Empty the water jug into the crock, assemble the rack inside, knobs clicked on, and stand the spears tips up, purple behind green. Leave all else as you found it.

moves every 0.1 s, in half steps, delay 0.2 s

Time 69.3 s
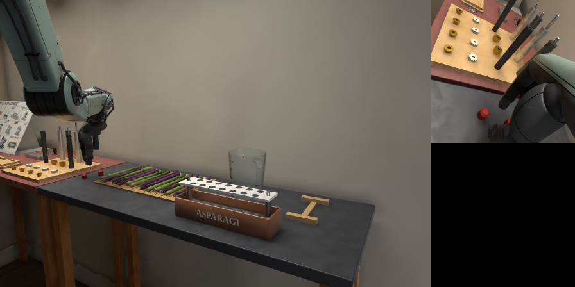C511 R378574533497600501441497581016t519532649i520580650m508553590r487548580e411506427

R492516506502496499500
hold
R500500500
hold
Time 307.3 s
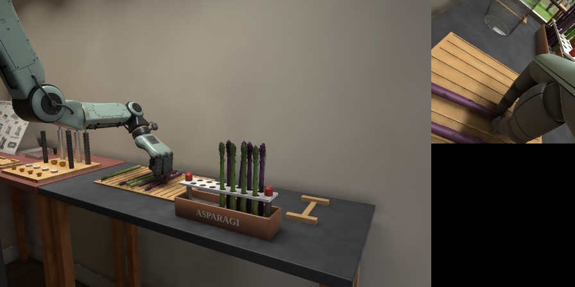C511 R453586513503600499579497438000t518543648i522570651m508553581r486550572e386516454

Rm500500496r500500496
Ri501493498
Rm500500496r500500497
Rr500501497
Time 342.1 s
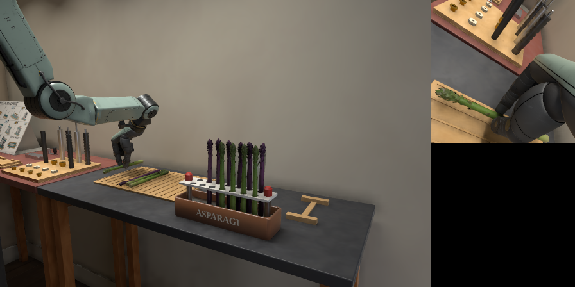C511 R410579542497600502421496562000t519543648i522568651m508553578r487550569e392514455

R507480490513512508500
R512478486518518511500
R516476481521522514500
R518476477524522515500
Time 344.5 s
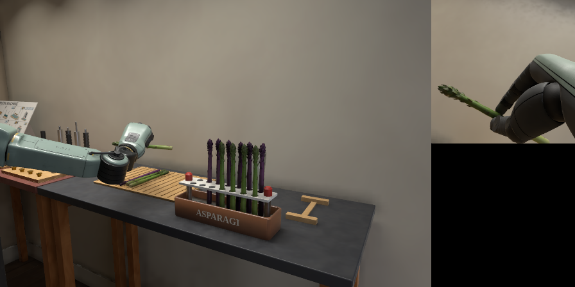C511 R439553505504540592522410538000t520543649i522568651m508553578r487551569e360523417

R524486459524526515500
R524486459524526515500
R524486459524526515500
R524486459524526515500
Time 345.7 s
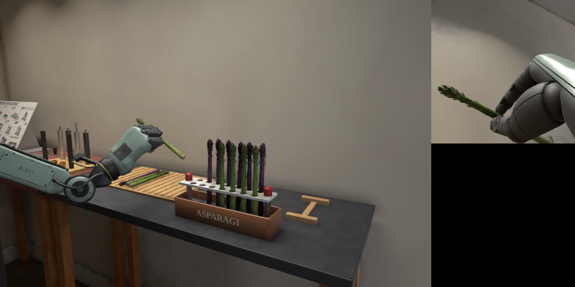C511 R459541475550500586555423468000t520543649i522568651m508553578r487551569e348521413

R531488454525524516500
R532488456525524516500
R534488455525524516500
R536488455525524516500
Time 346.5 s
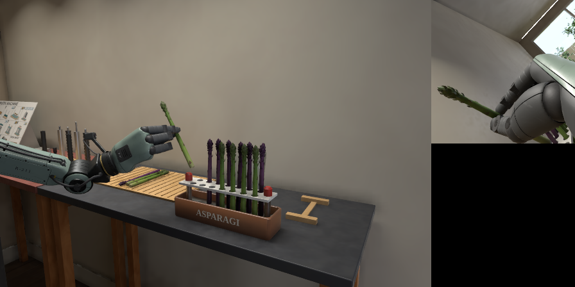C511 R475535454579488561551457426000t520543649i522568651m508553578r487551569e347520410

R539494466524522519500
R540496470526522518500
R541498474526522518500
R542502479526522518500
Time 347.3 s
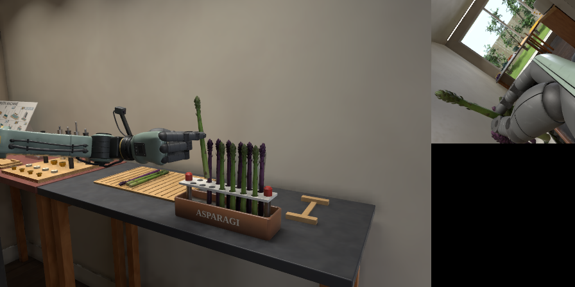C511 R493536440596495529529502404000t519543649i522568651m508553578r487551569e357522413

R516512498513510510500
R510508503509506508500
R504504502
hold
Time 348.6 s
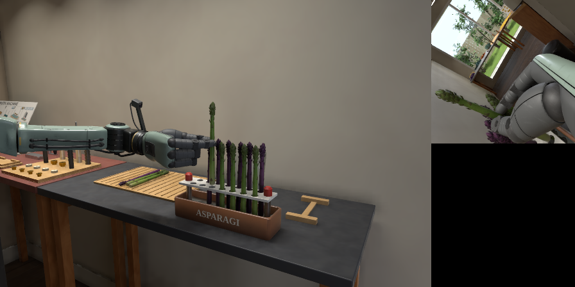C511 R497539440598500521521515403000t519543649i522568651m508553578r487551569e362523416

R500512500
R498508501
hold
R500500500
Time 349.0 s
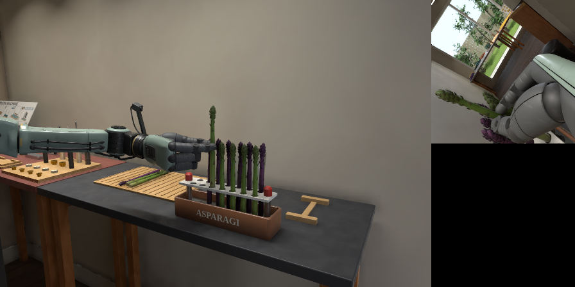C511 R497542440598500521521515403000t519543649i522568651m508553578r487551569e363523416

hold
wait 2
R499514498
R499530498502502499500t502507498i501494498
R500544497504502499500
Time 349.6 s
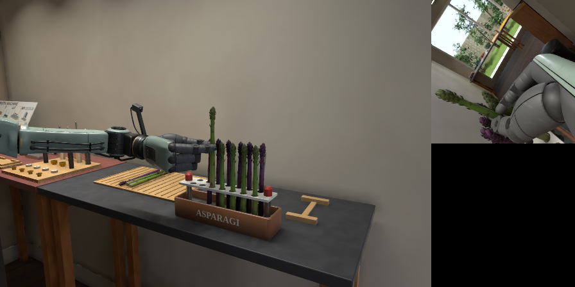C511 R497543440598500521521515403000t519543649i522568651m508553578r487551569e363523416

R500554497504500499500
R499554496
R499548498503500500500
R499540498
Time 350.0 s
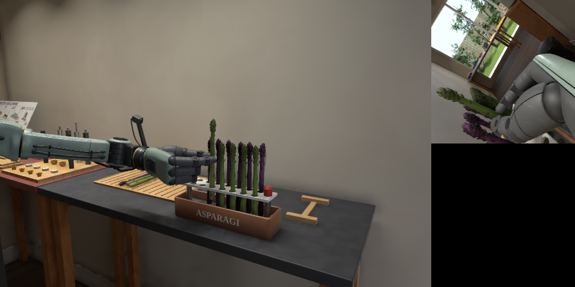C511 R497553439598499520520517404000t520544649i521569651m508553578r487551569e366523418

R500532500
R500524500
R500518500
R499512498
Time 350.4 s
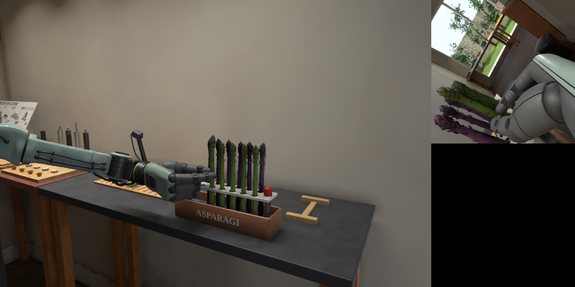C511 R497561439598499520520518404000t520544649i521569651m508553578r487551569e369523419

hold
hold
hold
hold
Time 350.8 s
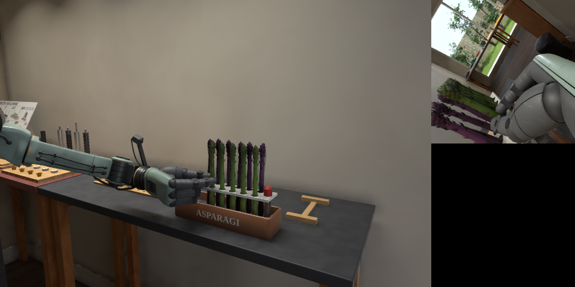C511 R497563439598499520520518404000t520544649i521569651m508553578r487551569e369523420

Rt501504499i501495499
Rt500501500i500499500
Rt500499500i500501500
hold
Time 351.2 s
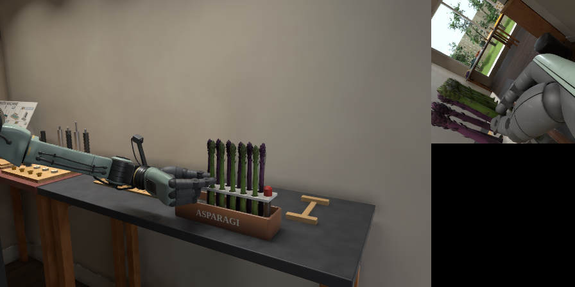C511 R497563439598499520520518404000t520543649i522569651m508553578r487551569e369523420

Rt500499500i500501500
Rt500499500
Rt500496500i499504500
Rt500494499i499506499m500499503r500499504
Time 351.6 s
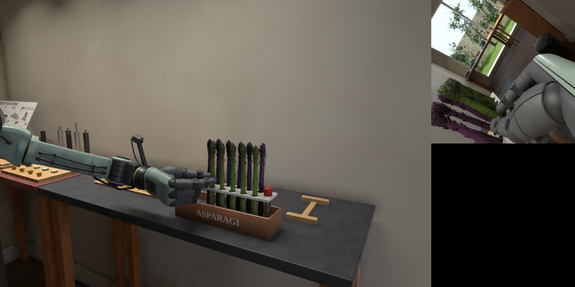C511 R497563439598499520520518404001t520542649i521571651m508553578r487551569e369523420

Rm500498505r500499506
Rt500498500i500502500m500498506r500498507
R496500501m500498505r500499506
R480500497m500500503r500499504
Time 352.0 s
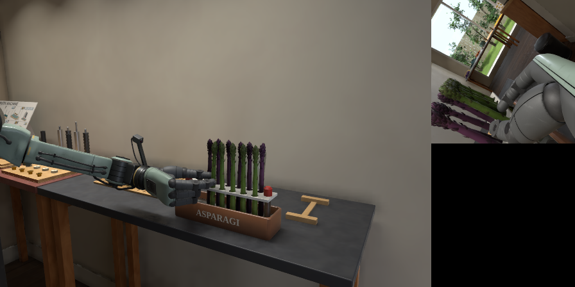C511 R497563439598499520520518404008t520536648i521576650m508552582r487550574e369523420

R464500492t500503500i500496500m499502505
R454498492498500501500i500496499
R452490496496500505500t500501500m500501503r500500501
R452478506490498513500t500501500i500499500
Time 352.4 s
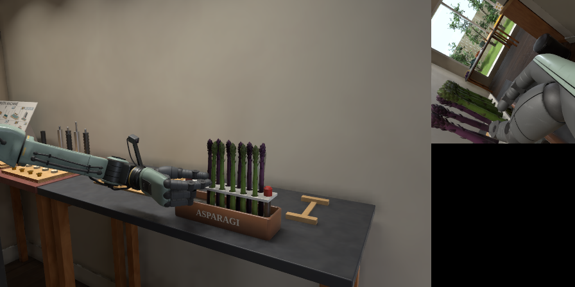C511 R492563438598500520520518404006t520538649i521574651m508552588r487548579e364523416

R454468519482498519500t500501500
R458464537477498522500
R462468553476496525500
R468478564478494527500
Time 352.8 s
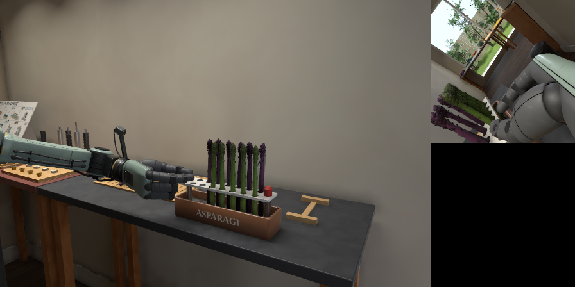C511 R481559440597513520519511402004t520539649i521572650m508552590r487549580e356522409

R469488573480492527500
R469494578480490527500
R465498581480488527500
R464502582480486527500
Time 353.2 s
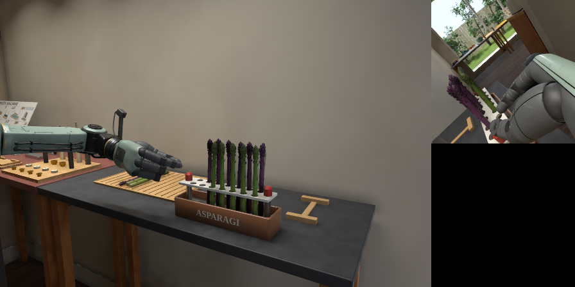C511 R473555455591536520522499402004t520539649i521572650m508552590r487549580e360522408

R462504583480484527500
R461506584482484529500
R461508584482484529500
R462510586482484529500
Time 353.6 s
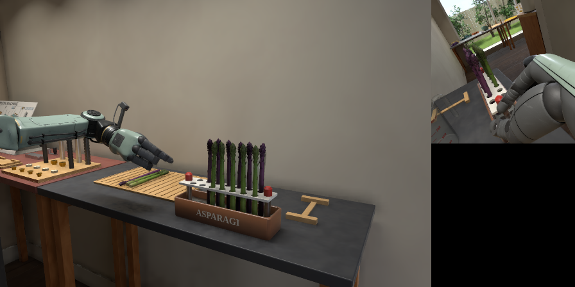C511 R463557472579557522533490406004t520539649i521572650m508552590r487549580e366523414

R462510583484484529500
R461510582484484529500
R459512583482484529500
R459512583482484529500
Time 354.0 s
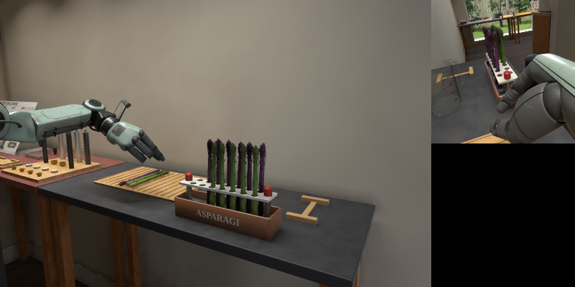C511 R454560490563575521546486412003t520539649i521572650m508552590r487549580e371523425

R461514579484484529500
R462516576484484529500
R462516573483484530500
R465518571483484530500
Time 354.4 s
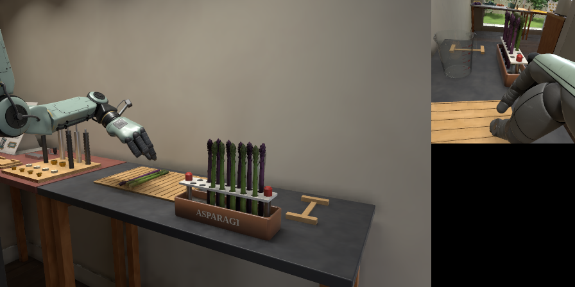C511 R444564507544589516559486420003t520539649i521572650m508552590r487549580e374521440

R469522566483484528500
R472526559485484526500
R474528549486486528500
R482528536488488524500
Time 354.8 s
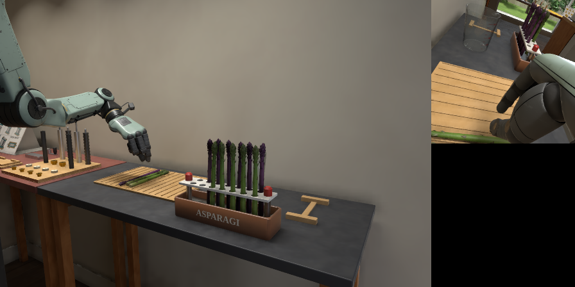C511 R435569522523597507570489430003t520539649i521572650m508552590r487549580e377516455

R489524526492490519500
R493520518494492515500
R497514510494494509500
R498506504
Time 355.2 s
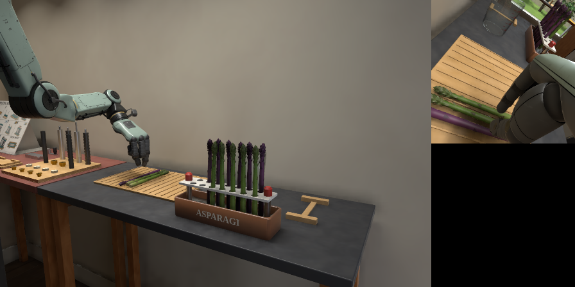C511 R431575529506600500577495437003t520539649i521572650m508552590r487549580e380513463

hold
hold
hold
R494508492
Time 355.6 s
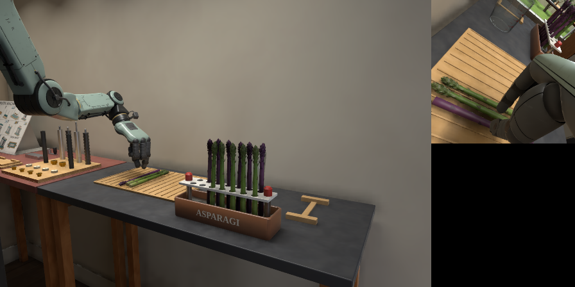C511 R430576530503600498578496438003t520539649i521572650m508552590r487549580e380512464

R488514484
R486518481501500502500
R487520482
R489524486
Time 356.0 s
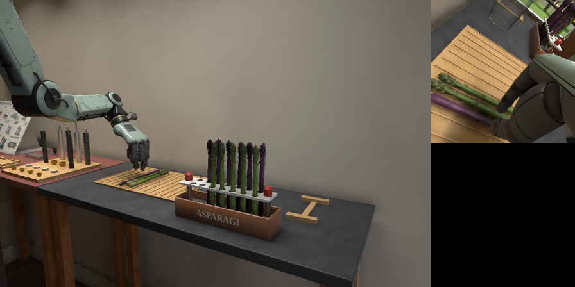C511 R429578528503600498578496438003t520539649i521572650m508552590r487549580e379514461

R492522493
R496520498
R499514498
R503508498
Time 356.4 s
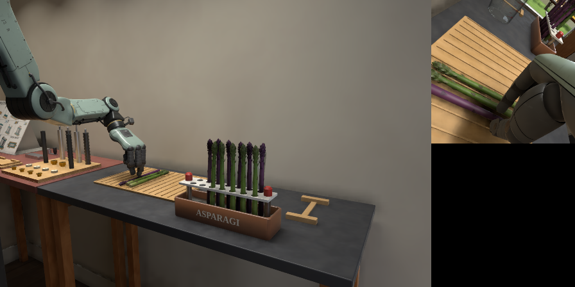C511 R427583526503600498578497438003t520539649i521572650m508552590r487549580e378514459

R506506495
R500504500
R491502504
R495500504i500501500
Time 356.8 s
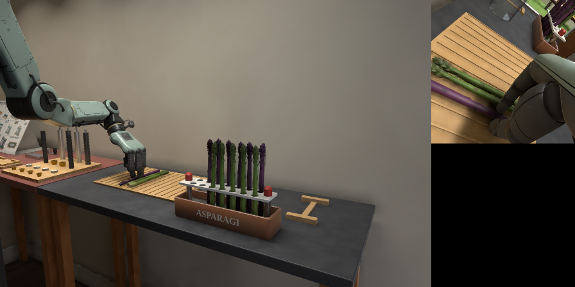C511 R427585525503600498578497438003t520539649i521571650m508552590r487549580e378514459

R504500499
R505504496
R502508499
R500506500
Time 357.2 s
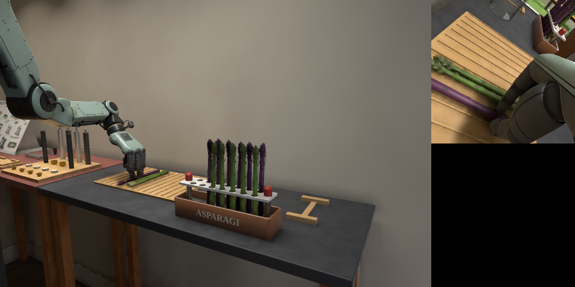C511 R427585525503600498578497438003t520540649i521572650m508552590r487549580e378514460

hold
Rt500501500i500498500
Rt500504500i500495500
hold
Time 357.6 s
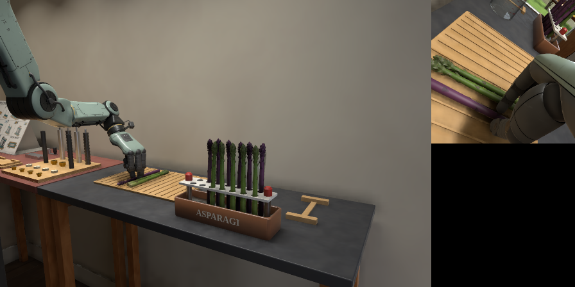C511 R427586526503600499578497438003t519540648i521572650m508552590r487549580e379514460

Rt501505500i501494500
Rt500505500i500499500
Rt501503499i501496499
Rt501506498i501492497m500500497r500500497
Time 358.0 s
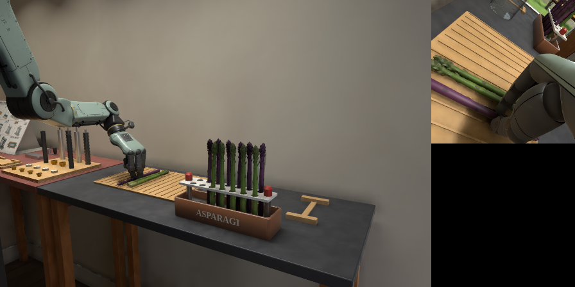C511 R427586526503600499578497438000t519543649i521569651m508552590r487549580e379514460

Rm500499496r500500496
Rt500507498i501491497
R497502500t501507498m500500496r500500497
R497498500m500500496r500500497
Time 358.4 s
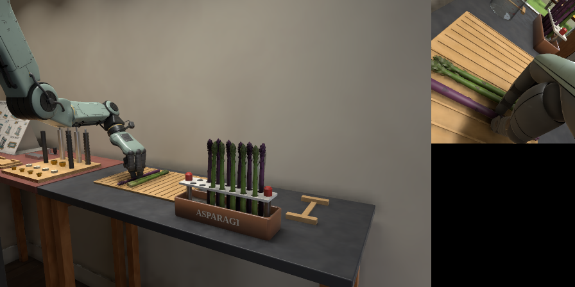C511 R427586525503600499578497438000t519543649i522568651m508552586r487549576e379514460

R496492501
R494488502m500500496r500500497
R488490507
R484500509m500501497r500501497
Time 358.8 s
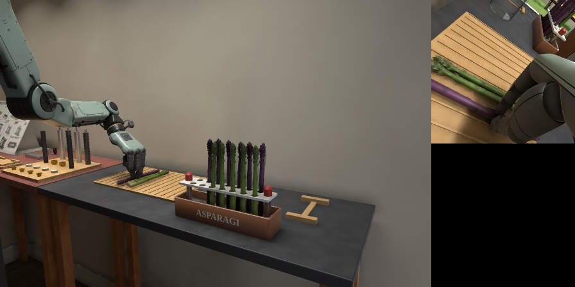C511 R426584526503600498578497438000t519543649i522567650m508552582r487549573e378514459

R489510508
R495516504t501505499i501494499
R500510500t500502500i500498500r500500501
Rt500499500i500500499m500499501r500499501
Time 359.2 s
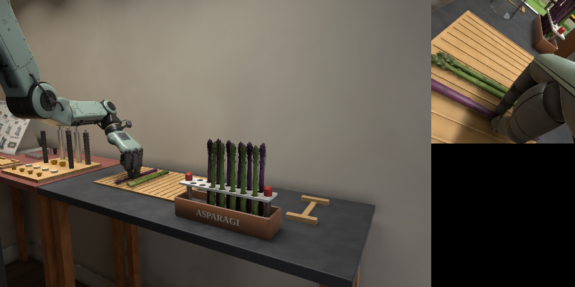C511 R424585527503600498578497438000t519544649i522567651m508553579r487550570e378514461

Ri500501499r500499501
R500508500t500499500
Rt501499500i500501500
Rt501502500i500499500m500500510r500500508
